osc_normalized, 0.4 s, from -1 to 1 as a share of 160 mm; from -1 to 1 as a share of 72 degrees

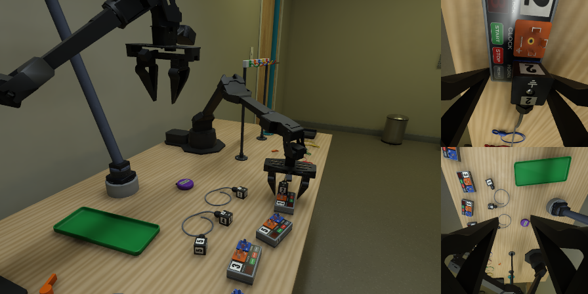R 256 -94 344, -5 4 -100, -100 -3 5, 44. L 505 165 18, -1 7 -100, -100 -8 0, 66. Camera 575 -549 440, -36 86 -36, 92 38 1

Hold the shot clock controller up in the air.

[0.000, 0.000, 0.000, 0.000, 0.000, 0.000, -0.34, 0.000, 0.001, -0.014, 0.000, 0.000, 0.002, -0.73]
